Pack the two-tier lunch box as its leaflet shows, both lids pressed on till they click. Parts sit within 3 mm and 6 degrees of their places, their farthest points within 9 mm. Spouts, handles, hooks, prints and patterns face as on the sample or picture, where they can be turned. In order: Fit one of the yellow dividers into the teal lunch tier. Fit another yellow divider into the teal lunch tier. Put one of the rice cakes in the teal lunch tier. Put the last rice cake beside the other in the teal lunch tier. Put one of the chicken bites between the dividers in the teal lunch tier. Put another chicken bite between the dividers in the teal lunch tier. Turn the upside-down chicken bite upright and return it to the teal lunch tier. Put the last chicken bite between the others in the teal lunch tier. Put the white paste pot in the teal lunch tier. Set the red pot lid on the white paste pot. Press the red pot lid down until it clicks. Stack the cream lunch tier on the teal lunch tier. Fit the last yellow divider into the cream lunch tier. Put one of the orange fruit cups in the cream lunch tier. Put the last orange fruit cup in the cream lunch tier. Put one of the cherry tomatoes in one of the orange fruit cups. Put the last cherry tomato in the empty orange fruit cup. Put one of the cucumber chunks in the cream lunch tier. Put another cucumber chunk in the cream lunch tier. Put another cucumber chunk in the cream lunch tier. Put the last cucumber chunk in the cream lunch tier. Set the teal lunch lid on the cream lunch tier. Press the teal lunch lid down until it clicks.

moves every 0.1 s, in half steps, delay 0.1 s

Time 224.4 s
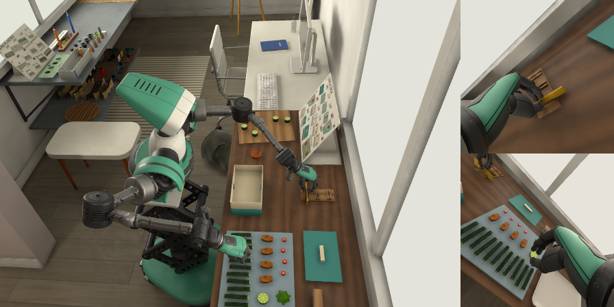C544 R491793423500600502600500509012t515533625i524560625m506560625r490540566l479539560e385732431 L569832528501600500400501510005t515462625i523442625m507443625r490460566l479461559e499772604

Lt500497500i500505500m500505500
Lt500500499i500505500m500499500
Lt501492497i500502499m499503498r500500499
Lt502484495i499503498m499505497r500500497l500500498
Lt502479492i498506496m499508496l501500497
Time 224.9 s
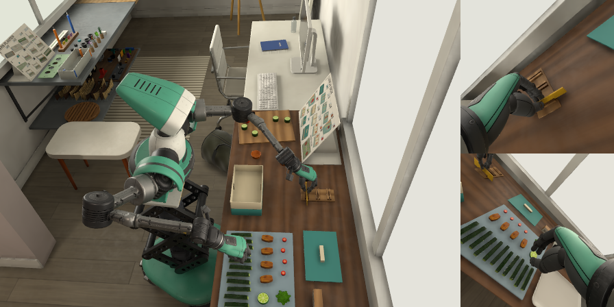C544 R491793423500600502600500509012t515533625i524560625m506560625r490540566l479539560e385732431 L569832528501600500400501510000t515461624i524446626m506446625r490460566l479461559e499772604

Lt502482493r500500497
Li498509497m499509496r500500497l501499497
Li498509497r500500497
Lr500500497l500500498
Lr500499497l500500498
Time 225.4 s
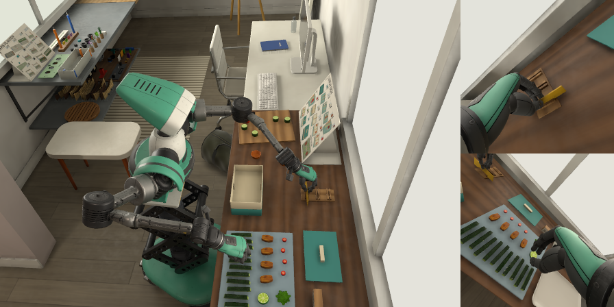C544 R491793423500600502600500509012t515533625i524560625m506560625r490540566l479539560e385732431 L569832528501600500400501510000t515458624i524445625m506446625r490460561l479460555e499772604

L500494500
L497470501r500499498l500499498
L493442500500504500500
L478422501500514500500
L463418503500524500500t501483494r500499499l500499499
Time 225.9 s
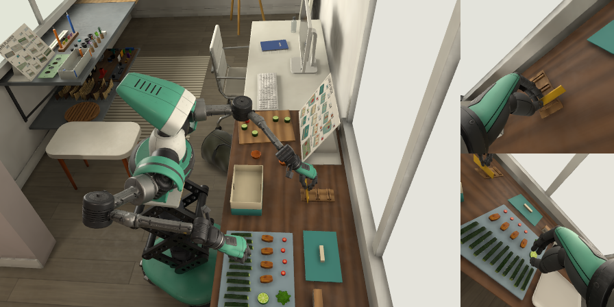C544 R491793423500600502600500509012t515533625i524560625m506560625r490540566l479539560e385732431 L568824528501600500401501512000t515459624i523445625m506446625r490459558l479459552e499768606

L449434506500532500500e492468550
L445454505500536500500
L441472503501538503500r499499499
L441482503501538503500
L441486503499538502500
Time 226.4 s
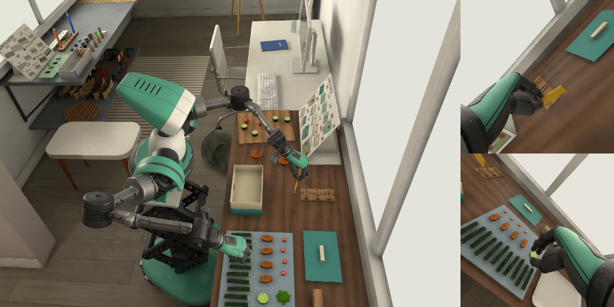C544 R491793423500600502600500509012t515533625i524560625m506560625r490540566l479539560e385732431 L556811529501600500407501537000t515459625i523445625m506446625r490458557l478459551e497763617

L441488503500538500500
L441486503500540500500
L443486504499540502500e487492532
L443486504499538502500e486496534
L441486503501538503500e487500527
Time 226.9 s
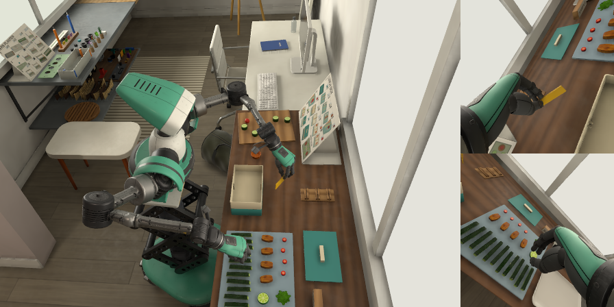C544 R491793423500600502600500509012t515533625i524560625m506560625r490540566l479539560e385732431 L541807529501600500426501567000t515459625i523445625m506446625r490458556l478458551e493763627

L441488503501538503500e487502527
L443486504499538502500
L443488504500538500500
L443486504500538500500
L441486503501538503500
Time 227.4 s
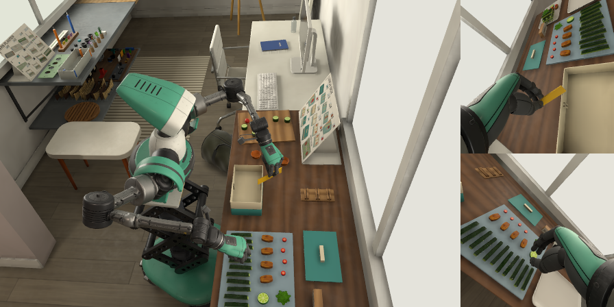C544 R491793423500600502600500509012t515533625i524560625m506560625r490540566l479539560e384732431 L525804530501600499453501588000t515459625i523445625m506446625r490458556l478458551e490763634

L441486503501536503500
L441486503500538500500
L443490504500538500500e495500508
L443500504501538503500e496502507
L446514504501534503500
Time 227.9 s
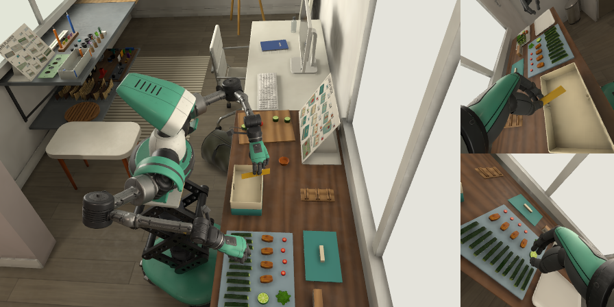C544 R491793423500600502600500509012t515533625i524560625m506560625r490540566l479539560e384732431 L509801531501600499488501599000t515459625i523445625m506446625r490458556l478458551e488764637

L461534502500524500500
L478546501500514500500
L493532500
hold
hold
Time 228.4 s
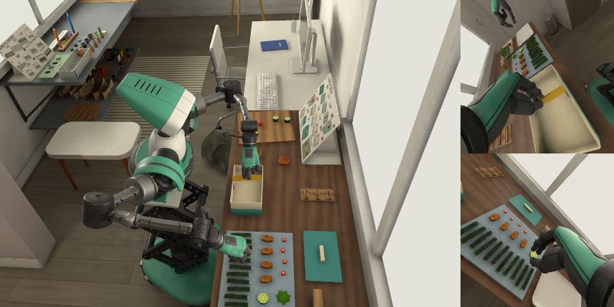C544 R491793423500600502600500509012t515533625i524560625m506560625r490540566l479539560e385732431 L502808532500600500504500600000t515459625i523445625m506446625r490458556l478458551e488768638

hold
L502502497494508494500
L502504494490516489500
L500506496492512490500
L498506499497504493500
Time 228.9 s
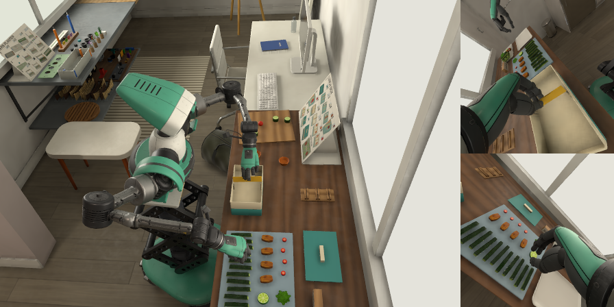C544 R491793423500600502600500509012t515533625i524560625m506560625r490540566l479539560e384732431 L502809530505600495511504599000t515459625i523445625m506446625r490458556l478458551e487770638

hold
hold
L500500500
Lt500484493i498510496r500499499
hold
hold
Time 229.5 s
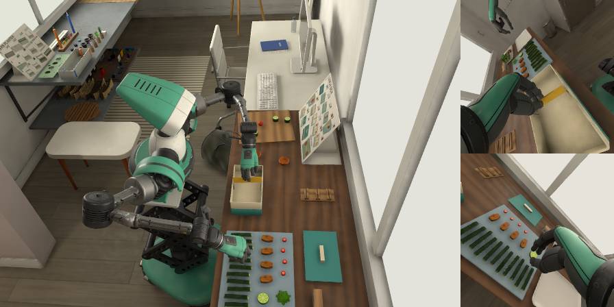C544 R491793423500600502600500509012t515533625i524560625m506560625r490540566l479539560e384732431 L502810530506600495511504599000t514459624i523446625m506446625r490457556l478458551e487770639

L497500501498500499500
L496502500497502498500
L497502501497502501500
L497500501
L500502500501500506500
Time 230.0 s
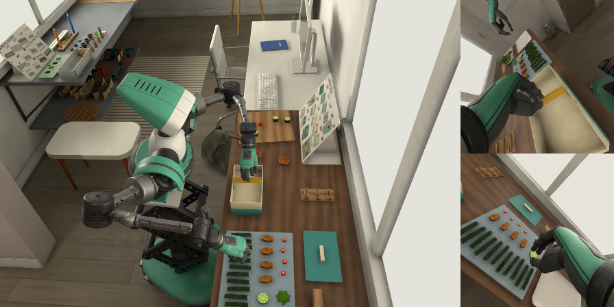C544 R491793423500600502600500509012t515533625i524560625m506560625r490540566l479539560e384732431 L501810530507600493512506599000t514459624i523446625m506446625r490457556l478458551e486771639

L503506499502500508500
L504510500501500510500
L504512500500500507500
hold
hold
